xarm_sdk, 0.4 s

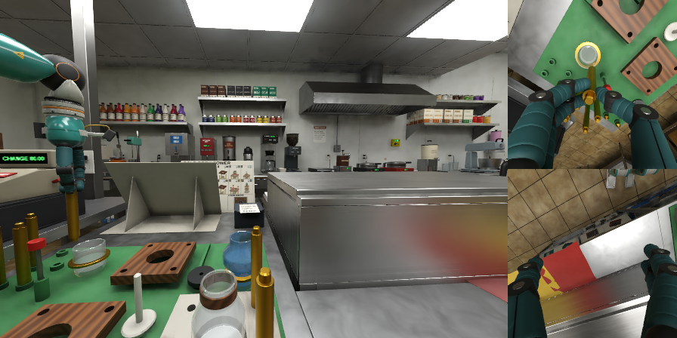R 377 -321 360, -1 0 -100, 0 100 0, 126, tips 0 -75 146, 12 74 147, -12 74 147. L 411 529 220, 1 1 -100, -52 -86 -1, 5, tips 0 11 144, 12 -10 146, -12 -11 145. Base. Head 19 4. Camera 195 30 282, 94 33 -7, 33 -95 0
right.set_servo_cartesian([377.4, -321.1, 359.6, 179.8, -0.3, -180.0])
right.set_gripper_position(850)
right.move_thumb(0.0, -74.9, 145.6)
right.move_index(11.5, 73.6, 146.7)
right.move_middle(-11.5, 73.7, 146.7)
left.set_servo_cartesian([410.9, 529.4, 219.9, -179.4, -0.4, -31.2])
left.set_gripper_position(35)
left.move_thumb(0.0, 11.4, 143.7)
left.move_index(11.5, -10.3, 145.5)
left.move_middle(-11.5, -11.5, 145.5)
base.move(0.0, 0.0, 0.0)
head.move(19.1, 3.8)

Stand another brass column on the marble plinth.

right.set_servo_cartesian([377.3, -321.0, 359.7, 179.8, -0.3, -180.0])
left.set_servo_cartesian([408.0, 427.5, 229.7, -179.8, -0.2, -24.0])
left.set_gripper_position(0)
left.move_thumb(0.0, -10.9, 131.1)
left.move_index(11.5, 7.8, 136.9)
left.move_middle(-11.5, 6.7, 136.6)
base.move(-0.1, 0.2, 0.0)
